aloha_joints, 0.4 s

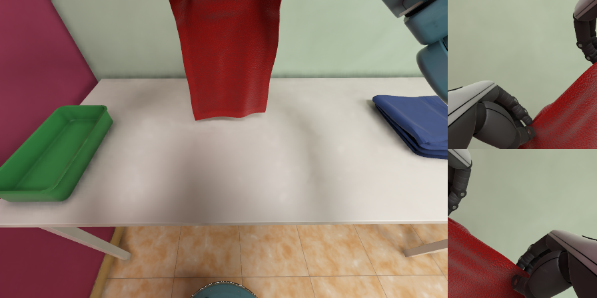R joints 111 15 -64 68 44 -75 48, 716 -83 1219, 43 9 -90, 90 0 43, 4, tips 16 42 121, 21 60 124, 4 61 124. L joints 132 17 -102 67 70 -57 61, 716 79 1220, 43 -9 -90, -90 0 -43, 1, tips 16 -41 123, 21 -57 125, 4 -58 124. Torso joints 242. Base. Head 0 50. Camera 172 0 1291, 64 0 -77, 0 -100 0
[2.302, 0.296, -1.781, 1.171, 1.224, -0.990, 1.070, 0.01, 0.016, -0.041, 0.123, 0.021, -0.057, 0.125, 0.004, -0.058, 0.124, 1.943, 0.264, -1.120, 1.179, 0.768, -1.305, 0.846, 0.04, 0.016, 0.042, 0.121, 0.021, 0.060, 0.124, 0.004, 0.061, 0.124, 0.242, 0.000, 0.000, 0.000, -0.002, 0.872]

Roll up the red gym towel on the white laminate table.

[2.215, 0.227, -1.785, 1.003, 1.165, -0.885, 1.022, 0.00, 0.017, -0.051, 0.119, 0.021, -0.048, 0.122, 0.004, -0.054, 0.123, 1.908, 0.202, -1.131, 1.011, 0.710, -1.150, 0.798, 0.00, 0.016, 0.047, 0.119, 0.021, 0.054, 0.122, 0.004, 0.059, 0.123, 0.242, 0.000, 0.000, 0.000, -0.002, 0.872]
